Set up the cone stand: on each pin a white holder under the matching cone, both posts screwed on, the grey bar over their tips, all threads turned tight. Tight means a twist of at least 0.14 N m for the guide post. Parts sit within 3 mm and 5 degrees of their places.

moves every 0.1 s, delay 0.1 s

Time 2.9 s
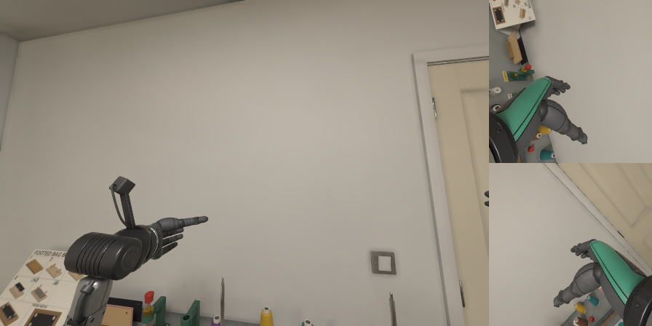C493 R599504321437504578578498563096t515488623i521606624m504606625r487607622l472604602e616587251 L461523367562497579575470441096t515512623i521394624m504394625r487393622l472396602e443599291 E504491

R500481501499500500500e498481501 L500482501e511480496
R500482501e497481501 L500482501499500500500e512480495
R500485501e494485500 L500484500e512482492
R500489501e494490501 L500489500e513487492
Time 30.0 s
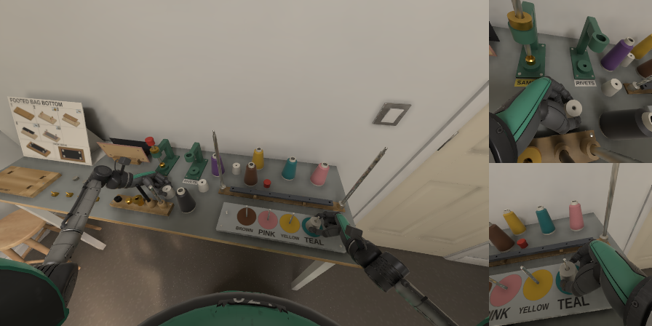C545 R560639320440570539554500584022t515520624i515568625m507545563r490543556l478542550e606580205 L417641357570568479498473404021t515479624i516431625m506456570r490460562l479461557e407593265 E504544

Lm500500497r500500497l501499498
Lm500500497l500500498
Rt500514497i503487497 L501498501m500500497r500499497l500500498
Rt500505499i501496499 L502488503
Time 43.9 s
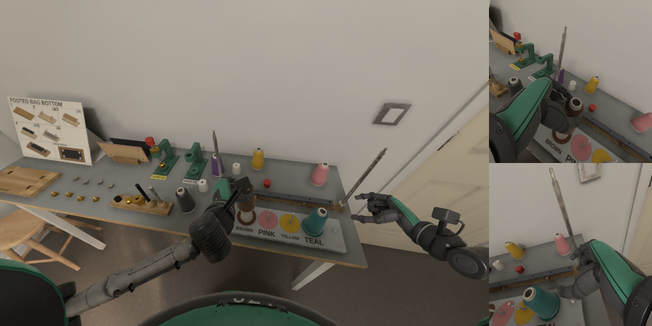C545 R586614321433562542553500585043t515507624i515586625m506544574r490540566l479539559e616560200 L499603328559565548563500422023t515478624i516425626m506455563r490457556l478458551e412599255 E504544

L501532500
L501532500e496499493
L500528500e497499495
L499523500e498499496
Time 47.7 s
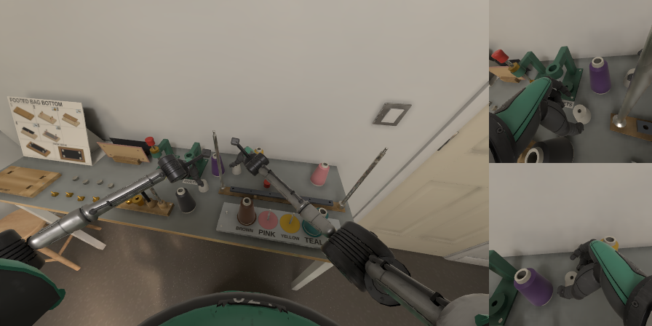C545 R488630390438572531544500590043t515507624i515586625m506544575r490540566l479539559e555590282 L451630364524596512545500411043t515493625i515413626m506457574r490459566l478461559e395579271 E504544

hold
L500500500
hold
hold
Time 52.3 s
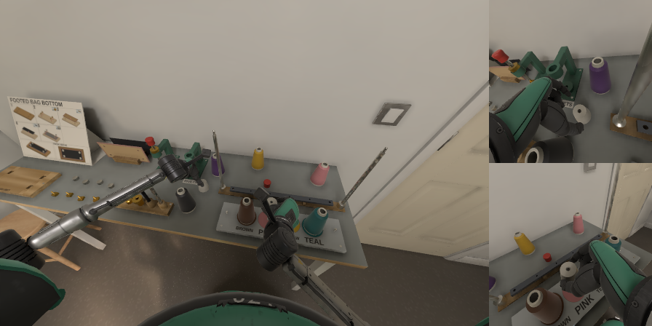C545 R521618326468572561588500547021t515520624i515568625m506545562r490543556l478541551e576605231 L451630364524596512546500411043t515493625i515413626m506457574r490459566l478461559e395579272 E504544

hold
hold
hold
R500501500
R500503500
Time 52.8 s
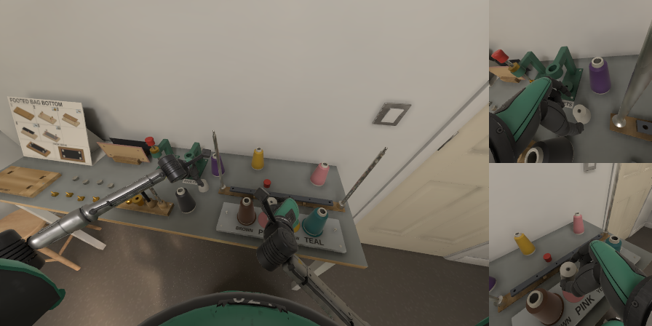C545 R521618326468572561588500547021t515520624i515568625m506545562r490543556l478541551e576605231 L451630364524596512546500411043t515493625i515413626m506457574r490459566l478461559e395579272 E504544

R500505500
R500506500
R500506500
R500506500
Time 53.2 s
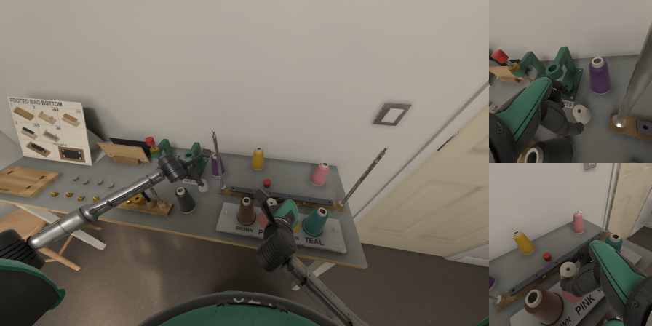C545 R521620326468572561588500547021t515520624i515568625m506545562r490543556l478541551e576605230 L451630364524596512546500411043t515493625i515413626m506457574r490459566l478461559e395579272 E504544

R500504500
hold
R500500500
hold
hold
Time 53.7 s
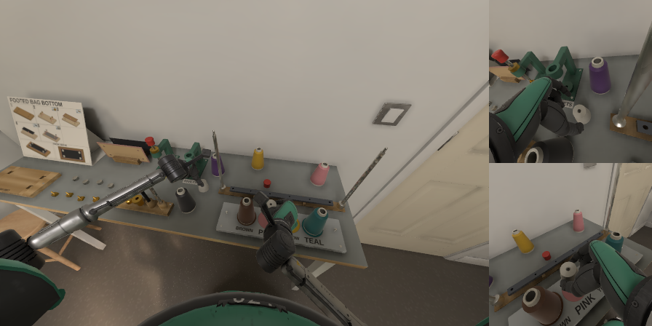C545 R521621326468572561588500547021t515520624i515568625m506545562r490543556l478541551e576605230 L451630364524596512546500411043t515493625i515413626m506457574r490459566l478461559e395579272 E504544

R500506500 L501505500t500496500i500504500
R500517500 L503512501
R500525500 L504518501
R501527500e503499499 L504521500t500496500i500504500
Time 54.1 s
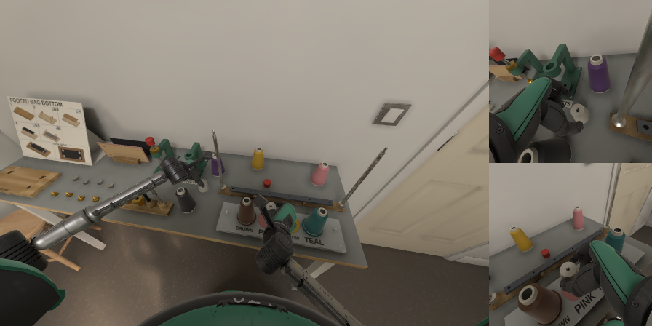C545 R521626326468572561588500547021t515520624i515568625m506545562r490543556l478541551e577605229 L452633365524596512546500411038t516490625i515417626m506457574r490459566l478461559e396580272 E504544

R501524500e503499500 L503519500i500504500
R500519500e501500500 L502516501t500497500i500504500
R500514500e499500500 L501510501t500497500i500505500
R500512500e499500500 L501505500t500496500i500505500
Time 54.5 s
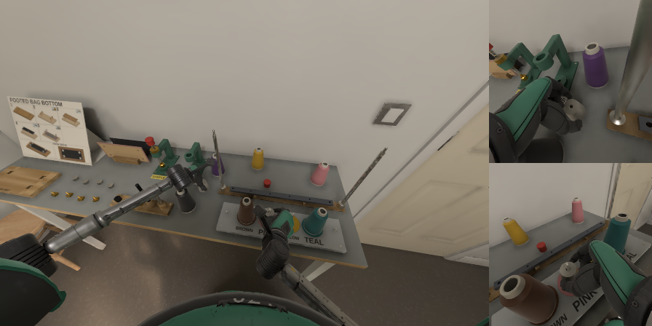C545 R521636326468572561588500547021t515520624i515568625m506545562r490543556l478541551e577605228 L453641365524596512546500411032t515486625i515421626m506457574r490459566l478461559e399583271 E504544

R500508500 Lt500496500i500506500
Lt500496500i500506500
R500501500 Lt500496500i500506500
Lt500496500i500506500
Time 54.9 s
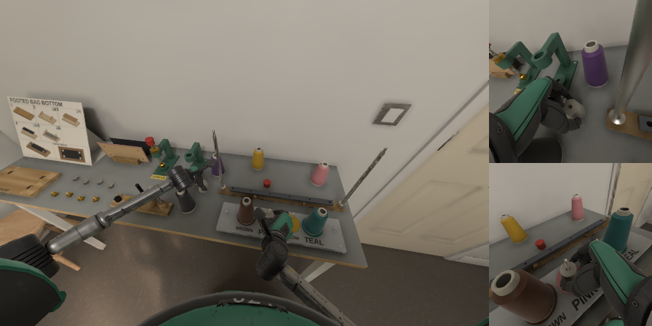C545 R521638326467572561588500547021t515520624i515568625m506545562r490543556l478541551e577605228 L453641365524596512546500411023t515481625i515429626m506457574r490459566l478461559e399583271 E504544

Lt500499500i500502500
Lt500495499i500506498m500500499r500500499
Lt500490498i501510497m500500497r500500497l501500498
Lt500489498i501510497
Lt500488498i501510498m500500497r500500497l501499497
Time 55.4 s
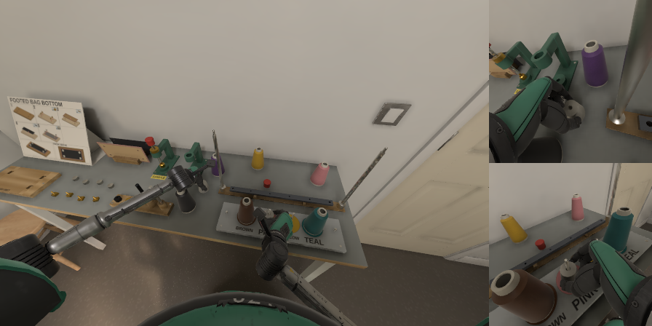C545 R521638326467572561588500547021t515520624i515568625m506545562r490543556l478541551e577605228 L453641365524596512546500411021t515480624i515431625m506457573r490459565l479461559e399583271 E504544

Lm500500497r500500497
Lt501488498i501511498m500500497r500500497l501500497
Lm500500497r500500497l500500498
Ri502484496 Li501512497m500500497r500500497l500500498
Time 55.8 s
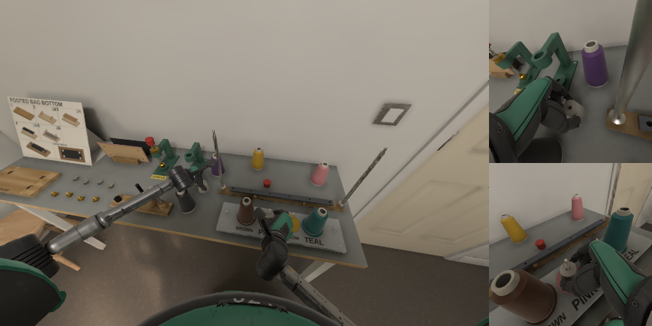C545 R521638326467572561588500547021t515520624i515568625m506545562r490543556l478541551e577605228 L453641365524596512546500411021t515480624i515431625m507457568r490459561l479461555e399583271 E504544

Rt500508499i501492499 L500492499500501500500t501488498m500500497l500500498
R500500500t500499500i501500500 L502480498500503500500t501487498i502513497m500500497r500499497l500499498
R501499500i500501500 L507469492500505500500l500499498e489487501
R501498500t500498500i500501500 L514463483500506500500t501486497m500499498e487486500
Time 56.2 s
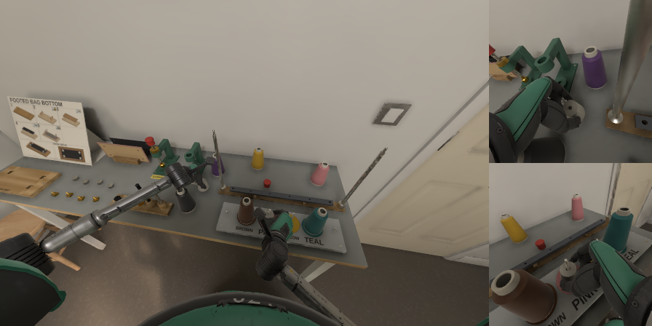C545 R521638326467572561588500547023t515519624i515569625m506545562r490543556l478541551e577605228 L454636364524596512543500410020t515480624i515432625m507457565r490459558l479460552e398582271 E504544

R502491498t500498500i500502500 L520462475500508500500r500499499l500499499
R503480494t500497500i500503500 L525466470500511500500t501484497i502515496m500499499
R508466494t500492500i500510500m500499505r500499502l501498502 L527468468500512500500t501483496i502517495r499499499
R514458499t500488500i500515500m500499506r500498506l500498505e512496502 L528470466499511500500r499499499
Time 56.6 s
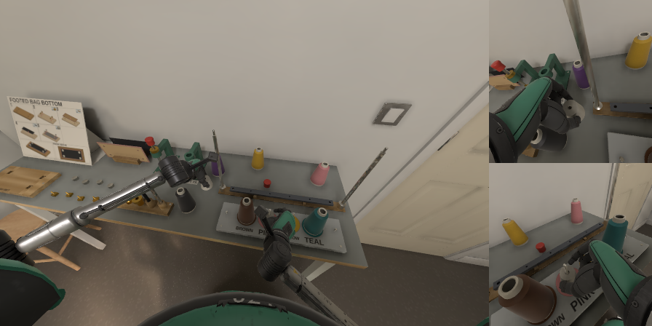C545 R522632324468572561588500547028t515516624i515572625m506545563r490543556l478541551e578605227 L463621353525596509531501405021t515479624i515432625m507455563r490458557l478459551e393577270 E504544

R520456508500496500500t500491500i500513500m500500506r500499504l500499504e520493508 L529471466499510500500
R526460518500491500500m500500506r500497504l500499503e529488512 L530473467499509500500
R530463524500489500500i500503500m500500505r500498504l500500502e533485515 L533474469500510500500
R531463527500489500500m500499504e532483517 L536476469500511500500
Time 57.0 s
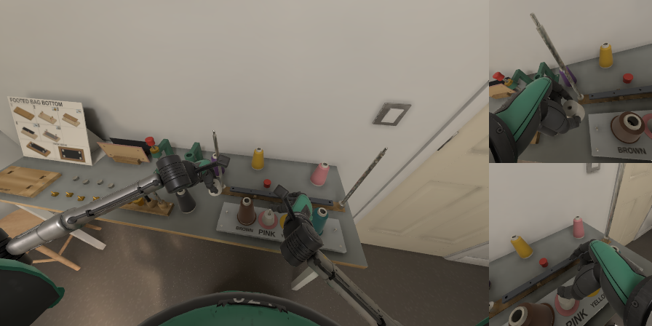C545 R532615329463572558584500554045t515506624i515587626m506544571r490540562l478539556e587602230 L476609339526597505517501401020t515479624i515432625m507455563r490457556l478459551e392576271 E504544

R530463527500490501500l501500502e531481518 L540481471499511500500
R530462527501490501500r500501501 L543486475499511499500
R530463526501490500500m500500501r500501501l500500502 L547493480499511499500
R530464526500490500500r500501501l500500502 L549498484500511500500
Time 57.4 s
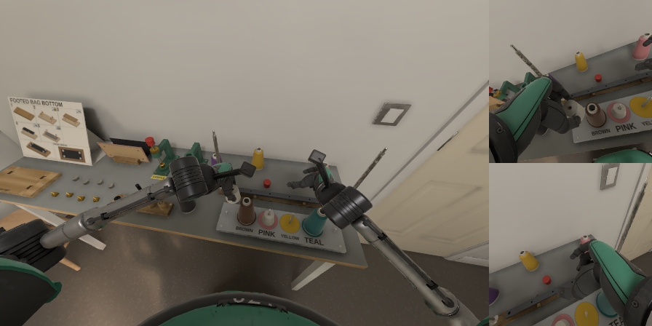C545 R546597342453572551574500568045t515505624i515588626m506543574r490540565l479539558e603591239 L496602326527596499499500400020t515479624i515432625m507455563r490457556l478459551e404582279 E504544

R530464527500490501500 L551504489500510500500e539512520
R531463527500490501500r500500501 L551510494500509500500e539510518
R531464526500490501500 L551514498500509500500e539509514
R531465526500489501500 L550517500500509500500e538508511
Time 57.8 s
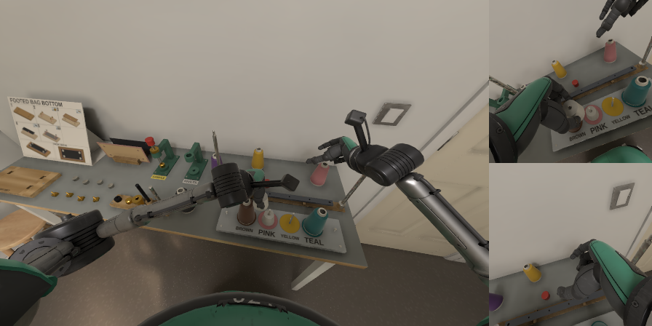C545 R558582353445572544563501578045t515505624i515588626m506543574r490540566l479539560e612581246 L518605323526597496484500401020t515479624i515432625m507455563r490457556l478459551e421587287 E504544

R533469528501487501500 L548517500500510499500e535505509
R536476530501485501500 L547518501500511499500
R538492529501485501500 L539518501501508499500
R538511526501485501500 L527518501
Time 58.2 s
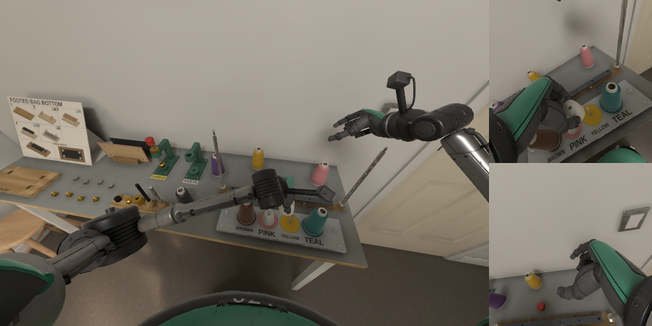C545 R573572365437571532546500589045t515505624i515588626m506543574r490540566l479539560e616572253 L537613323525597492471500404020t515479624i515432625m507455563r490457556l478459551e436588290 E504544

R533530521500486500500 L514514500500501499500
R525542514500488500500 L505507500
R519549509501490500500
R517551507501490500500
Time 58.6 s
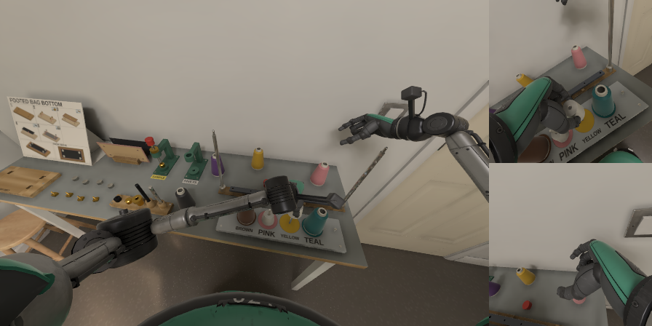C545 R584585372432570521530501595045t515505624i515588626m506543574r490540566l479539560e614573256 L541616323525596492470500405020t515479624i515432625m507455563r490457556l478459551e439589290 E504544

R516551506500489500500
R514550506500489500500
R508546505501490500500
R501539504501493499500
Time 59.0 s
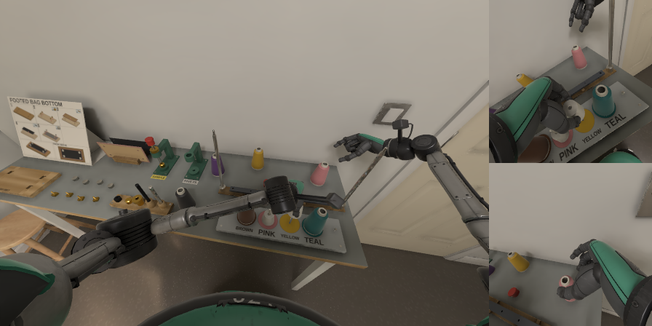C545 R590609374428569509513500599045t515505624i515588626m506543574r490540566l479539560e606579263 L541616323526596492470500405020t515479624i515432625m507455563r490457556l478459551e438589290 E504544

R498526502500497499500
R498511500
hold
hold
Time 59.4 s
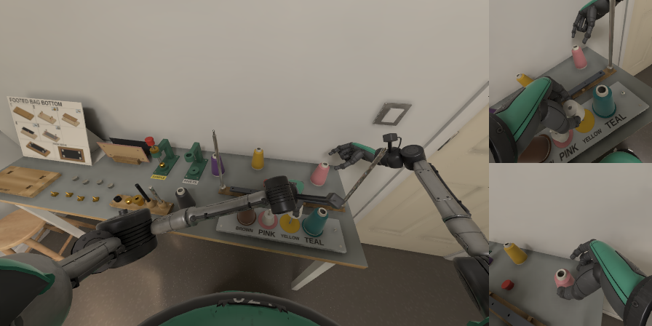C545 R590616375428569507510500600045t515505624i515588626m506543574r490540566l479539560e603581266 L541616323526596492470500405020t515479624i515432625m507455563r490457556l478459551e439589290 E504544

hold
hold
R500500500 L500501500
L501503501
L501505501
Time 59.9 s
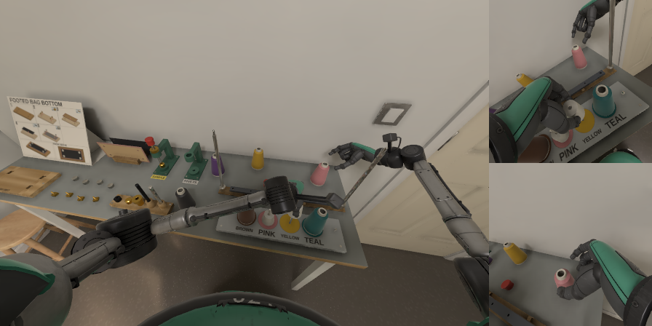C545 R590616375429570507510500599045t515505624i515588626m506543574r490540566l479539560e603581266 L541617323526596492470500405020t515479624i515432625m507455563r490457556l478459551e439589290 E504544

L501505500
L500505500
L500505500
L500505500
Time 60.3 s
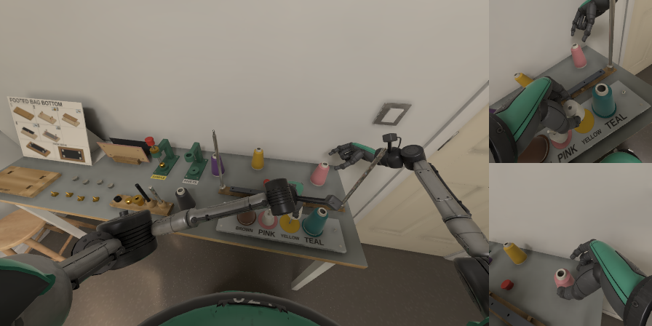C545 R590616375429570507510500599045t515505624i515588626m506543574r490540566l479539560e603581266 L541619324526596492470500405020t515479624i515432625m507455563r490457556l478459551e439590289 E504544

L500504499
hold
hold
Lt500483496
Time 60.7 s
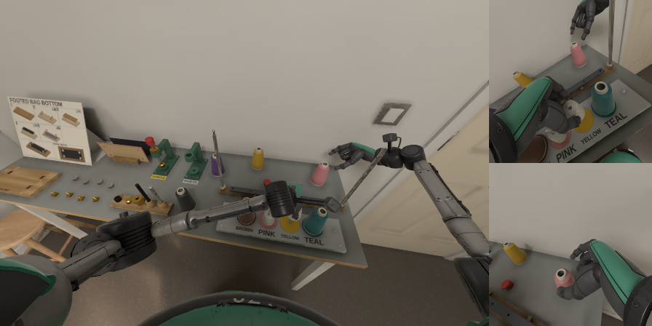C545 R590616375429570507510500599045t515505624i515588626m506543574r490540566l479539560e603581266 L541621324526596492470500405021t515479624i515432625m507455563r490457556l478459551e438590288 E504544

R499501500t500502500i500498500 L500501500
R496508500t500505500i500496500 L500510500
R493515501i500496500 L500520500
R490519501t500504500i500496500 L500526500e498503495
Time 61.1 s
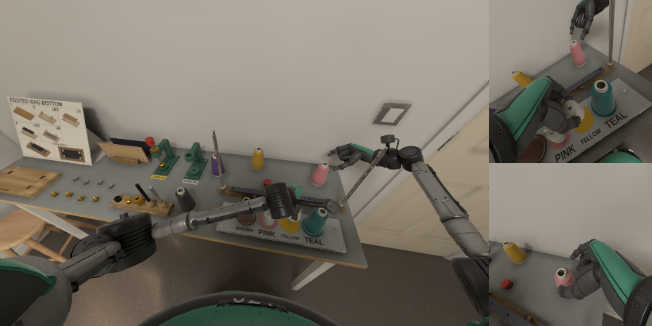C545 R588619375429570507510500599040t515509624i515584626m506543574r490540566l479539560e602582266 L541625324525596492470500405021t514479624i515432625m507455563r490457556l478459551e438591287 E504544

R489519501t500504500i500496500 L499527500
R490518501t500504500i500495500 L499522500
R492515501i500495500 L500517500
R496507501t500503500i500495500 L500513500
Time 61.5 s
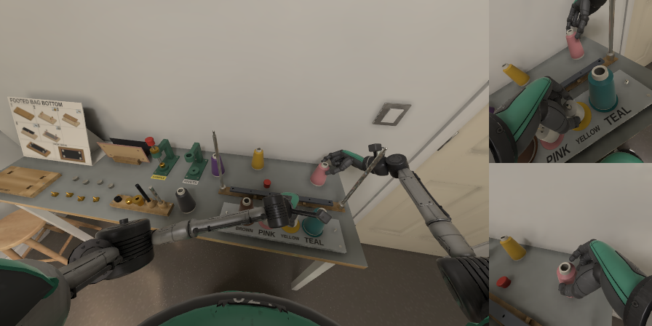C545 R585626375429570507510500599033t515513624i515580626m506543574r490540566l479539560e600584267 L541634324526596492470500405021t514479624i515432625m507455563r490457556l478459551e438593286 E504544

R499502500t500504500i500495500 L500511500
Rt500504500i500495500 L500507500
Rt500504500i500498500
Rt500504500i500500499
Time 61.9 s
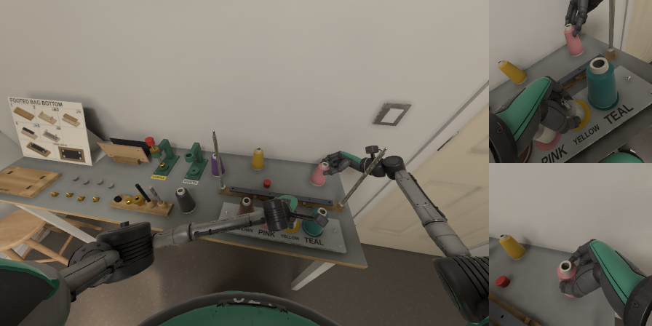C545 R584628375429570507510500599027t515517624i515575626m506543574r490540566l479539560e599584267 L541638324526596492470500405021t514479624i515432625m507455563r490457556l478459551e438594284 E504544

Rt500503499i500495499
Rt501508499i501488498m500500498r500500498l500500498
Rt501514497i502482496m500500497r500500497l501500497
Rt501517497i502482496m500500497
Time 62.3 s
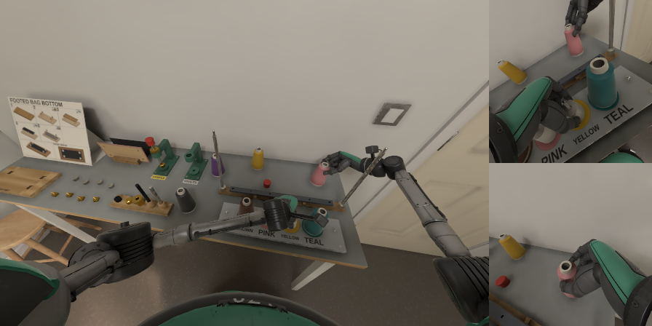C545 R584628375429570507510500599025t515518624i515573625m506543573r490540564l479539558e599584267 L541638324526596492470500405021t514479624i515432625m507455563r490457556l478459551e438594284 E504544

Rt501518497m500500497r500500497l501501497
Rm500500497r500500497
Rm500500497l500500498
Rm500500497r500500497l500500498
hold
R500498500m500500497r500500497l500501498 Lt501487497i502513497
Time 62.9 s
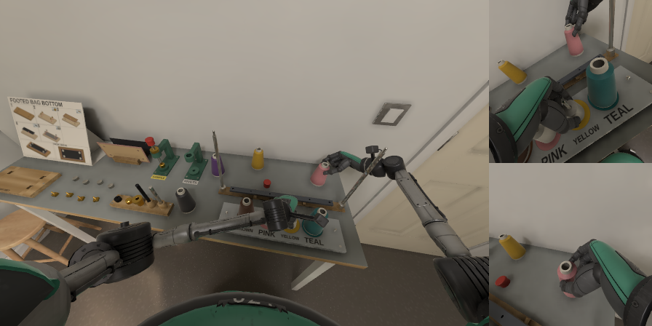C545 R584628375429570507510500599024t515519624i515573625m506543568r491540560l479540554e599584267 L541638324526596492470500405021t514479624i515432625m507455563r490457556l478459551e438594284 E504544

R500487503500499500500 L500499500t500496499i501504499
R500473506m500500497r499501498l500501498 Lt500501500i500499500
R498459506500498500500 L499498500t500501500i500499500
R496450503500498500500 L498495500t500501500i500498500
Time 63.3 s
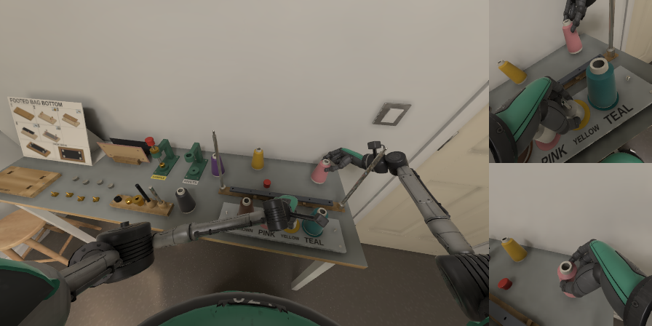C545 R584622377429570507509500600024t515519624i515572625m506544565r490540557l479541552e600583268 L541638324526596492470500405022t514481624i515431625m507455563r490457556l478459551e438594284 E504544

R495445499500497500500m500501499r500502499l500501499 L496486502t500502500i500498500
R493445494500497500500 L494475504t500505500i500493500m500500502r500501501l500501501
R490446490500497500500e516486495 L490466510499500499500t501510500i500488500m500501506r500500503l501502503e492490512
R488448487500497500500 L488462516498500497500t501513500i500485500m500500506r500501504l501502505e488487514
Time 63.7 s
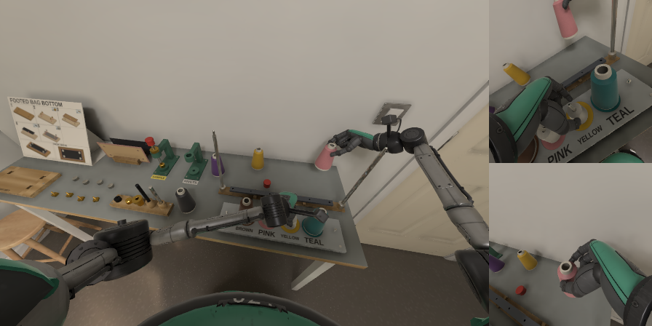C545 R581598376429570504505500600025t514519624i515572625m506544563r490542556l478542551e607576267 L539630325526596492470500405029t514485624i515425625m507455564r490458557l478459552e435591287 E504544

R485451483500497501500 L486463524497500493500t500508500m500500506r500502507
R480455479500497501500 L485466528495500488500m500500505
R472466474500497500500 L484467532493500486500m500501504r500501505l500500502
R466478469500496500500 L483465534494500487500r500500502
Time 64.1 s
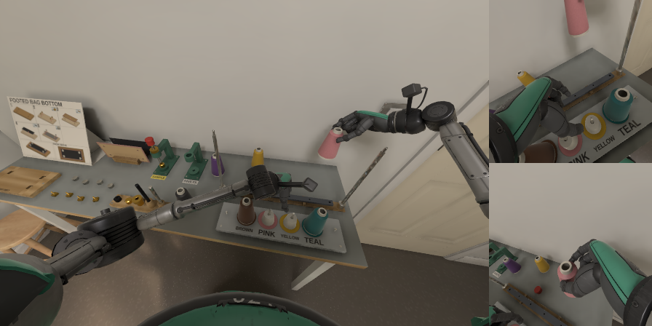C545 R575580369428570501502500600025t514519624i515572625m506544563r490542556l478542551e611573264 L534616334535593488470499405045t515494624i515413625m507456571r490460563l479461556e430587290 E504544

R461495467500496500500 L483464535494500487500m500500501r500500502l500500502
R460507467500496501500 L484464535494500487500
R460517469500496501500 L484464535494499487500l501500502
R462523471500497500500 L484465535494499487500
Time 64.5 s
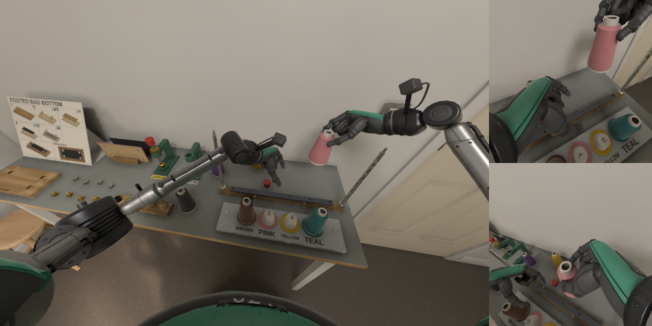C545 R558577354429570498496500600025t514519624i515572625m506544563r490542556l478542551e614575253 L527599350555581479469496405045t514494624i515412625m507456574r490460566l478461558e423581293 E504544

R462526471500497500500 L483465535494500488500
R462526471499497500500 L484464535495500488500
R462526472499497500500 L484464535495500487500
R463527472500497500500 L484465535494500487500
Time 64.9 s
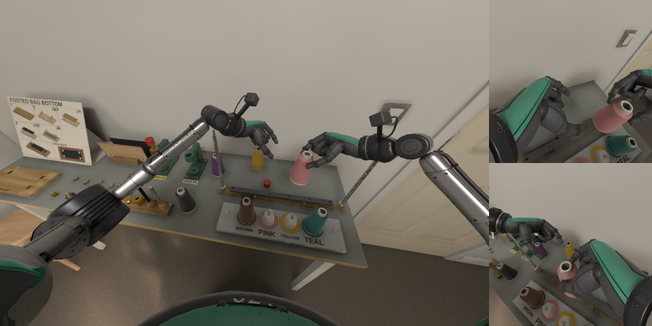C545 R541588341429570495492500600025t514519624i515572625m506544563r490542556l478542551e613579245 L521583365569568473469494405045t514494624i515412625m507456574r490460566l479461560e424576298 E504544

R463526472500497501500 L483466534493499486500
R464525473500497501500 L482468533493499485500
R471521478500498500500 L480474529493500485500
R479517484 L479480525493500484500
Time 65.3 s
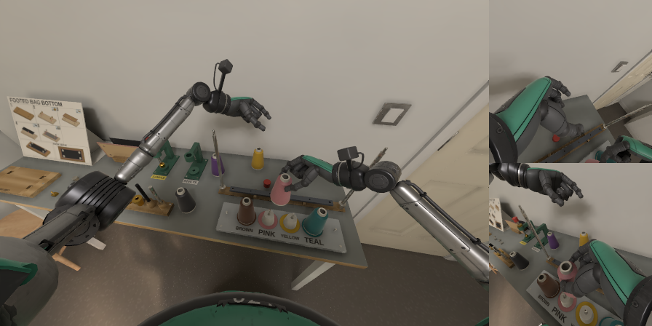C545 R526599329428569492488500599025t514519624i515572625m506544563r490542556l478542551e610584240 L513568379581549468467491406045t514494624i515412625m507456574r490460566l479461560e428571302 E504544

R489509491 L474487521493499483500
R496503497 L469494516492499483500
L463506509492500483500
L458517502492500484500
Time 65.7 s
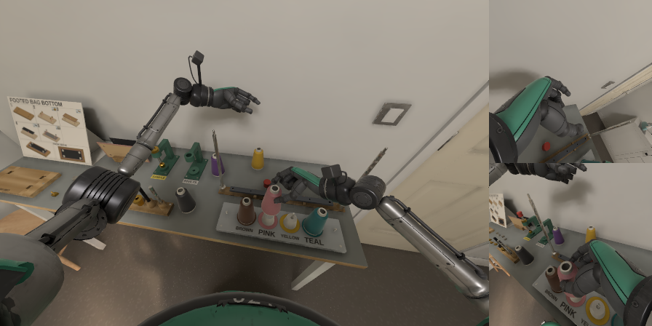C545 R522602326429570492488500599025t514519624i515572625m506544563r490542556l478542551e608586238 L504562386590527464466490407045t514494624i515412625m507456574r490460566l479461560e429571303 E504544

L457527495493500484500
Rt503517497m500501500r500501500 L459531489493500485500
L462535484494500486500e488521479
L465535483494500487500
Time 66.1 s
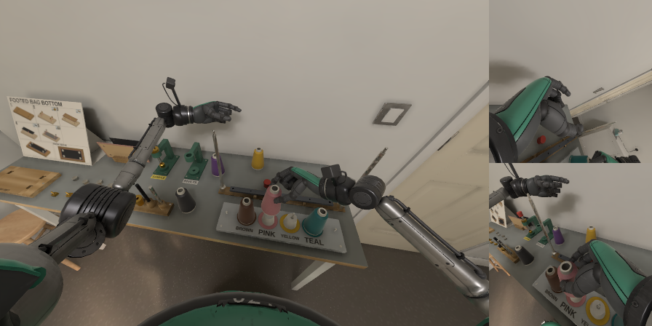C545 R522602326429570491488500599025t515519624i515572625m506545563r490543556l478542551e609586238 L486571385593501463463488408045t514494624i515412625m507456574r490460566l479461560e426579296 E504544

L470532485495500489500
L477525488496500492500
L488514493498500495500
L496504497
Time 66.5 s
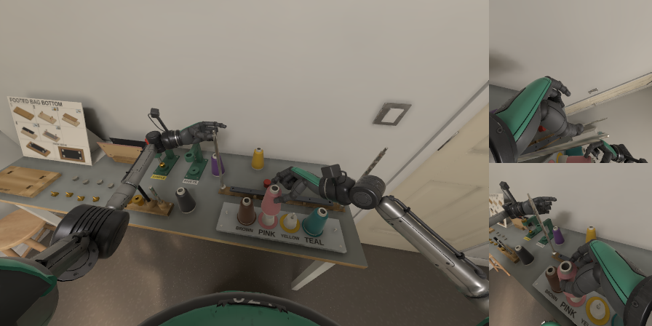C545 R522602326429570491488500599025t515519624i515572625m506545563r490543556l478542551e609586238 L472585378592483464462488408045t514494624i515412625m507456574r490460566l479461560e423586289 E504544

hold
hold
hold
hold
R500512499
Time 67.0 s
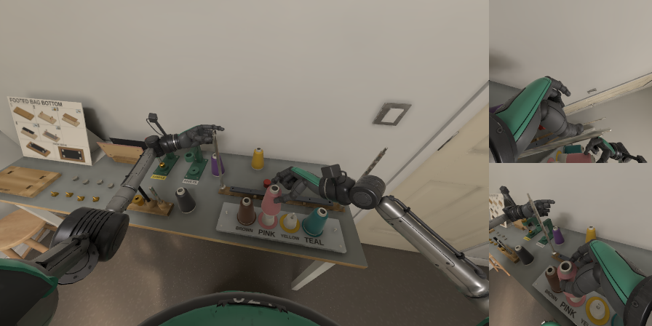C545 R522602326429570492488500599025t515519624i515572625m506545563r490543556l478542551e609586238 L472585378592482464462488408045t514494624i515412625m507456574r490460566l479461560e423586289 E504544

R500525499
R500532499
R500531499
R500528499
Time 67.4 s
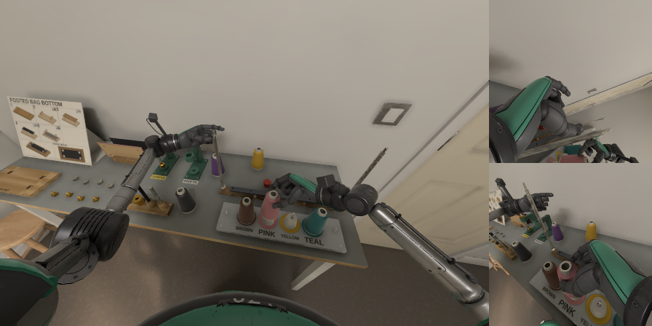C545 R522612326429569491488500599025t515519624i515572625m506545563r490543556l478542551e607588235 L472585378592482464462488408045t514494624i515412625m507456574r490460566l479461560e423586289 E504544

R500522500 L500500500
R500517500
R500513500
R500507500
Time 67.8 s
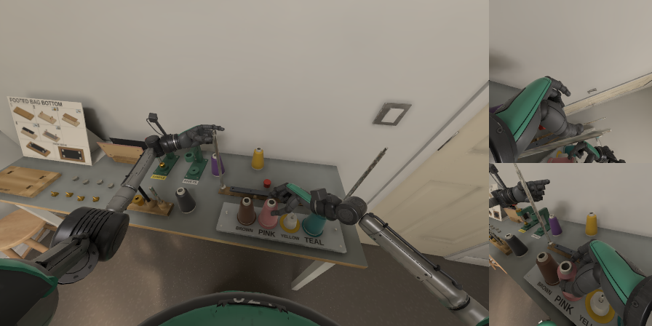C545 R522622326429569491488500599025t515519624i515572625m506545563r490543556l478542551e605589234 L472585378592482464462488408045t514494624i515412625m507456574r490460566l479461560e423586289 E504544

hold
Rt501517497
hold
R500500500
hold
Rt500513498i501487498
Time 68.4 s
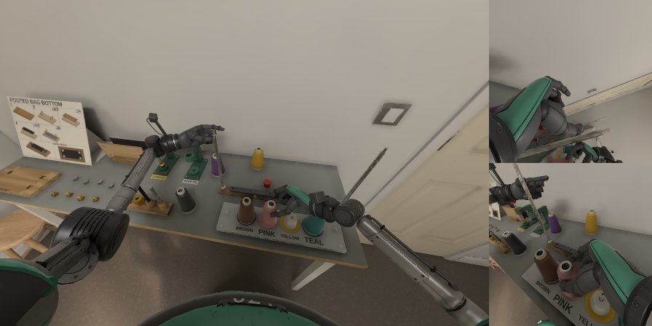C545 R522623326429569492488500599026t515518624i515573625m506545563r490543556l478542551e605589234 L472585378592482464462488408045t514494624i515412625m507456574r490460566l479461560e423586289 E504544

Rt500504499i500496499
R501499500t500499500i500501500
R501498500t500499500
R502496500t500498500i500501500
R506486502t500498500i500502500
R511476506t500495500i500506500m500499502r500499501l500499501
